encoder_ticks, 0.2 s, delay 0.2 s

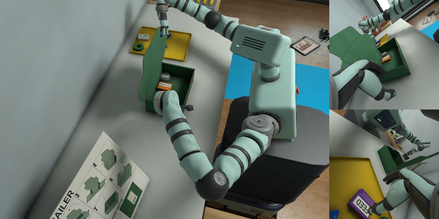R joints 93 56 -30 44 166 -153 -37, 646 -318 892, 13 8 -99, -44 90 2, 70, tips 13 -2 104, 17 80 105, 4 81 105. L joints 104 94 -61 120 144 -74 8, 477 186 942, -8 -3 -100, -42 91 0, 40, tips 13 -13 104, 17 -66 105, 3 -66 105. Torso joints 86. Base. Camera 326 817 1812, 16 -58 -80, -96 -27 1
3107,2684,1712,2545,3933,308,1627,70,13,-2,104,17,80,105,4,81,105,3234,3113,1355,3409,3686,1205,2141,40,13,-13,104,17,-66,105,3,-66,105,86,0,0,2048

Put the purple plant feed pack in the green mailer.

3168,2614,1716,2341,3843,268,1505,69,13,-2,105,17,80,105,4,81,105,3233,3113,1355,3409,3686,1207,2139,40,12,-13,104,17,-66,105,3,-65,105,87,0,0,2048
